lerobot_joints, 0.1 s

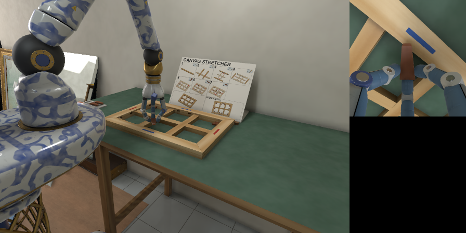R joints 20 32 9 125 -14 26 -100, 415 -86 66, -2 -1 -100, -18 98 -1, 17, tips 0 -20 148, 15 10 147, -10 5 147. Torso joints 590. Base. Camera -218 -581 404, 79 49 -38, 54 -84 3
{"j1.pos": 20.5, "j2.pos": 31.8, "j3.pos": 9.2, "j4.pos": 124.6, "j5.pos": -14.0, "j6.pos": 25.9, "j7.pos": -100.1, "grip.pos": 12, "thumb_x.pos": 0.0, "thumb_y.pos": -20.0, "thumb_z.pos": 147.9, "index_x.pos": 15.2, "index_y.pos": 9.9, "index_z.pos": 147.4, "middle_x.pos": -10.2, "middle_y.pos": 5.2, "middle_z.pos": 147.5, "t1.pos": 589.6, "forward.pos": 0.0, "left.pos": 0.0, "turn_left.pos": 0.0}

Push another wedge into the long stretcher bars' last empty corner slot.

{"j1.pos": 28.1, "j2.pos": 34.7, "j3.pos": 8.2, "j4.pos": 118.1, "j5.pos": -13.1, "j6.pos": 29.3, "j7.pos": -103.5, "grip.pos": 1, "thumb_x.pos": 0.0, "thumb_y.pos": -18.0, "thumb_z.pos": 147.2, "index_x.pos": 12.3, "index_y.pos": 7.9, "index_z.pos": 146.1, "middle_x.pos": -8.3, "middle_y.pos": 4.6, "middle_z.pos": 146.7, "t1.pos": 589.6, "forward.pos": 0.0, "left.pos": -0.2, "turn_left.pos": 0.0}
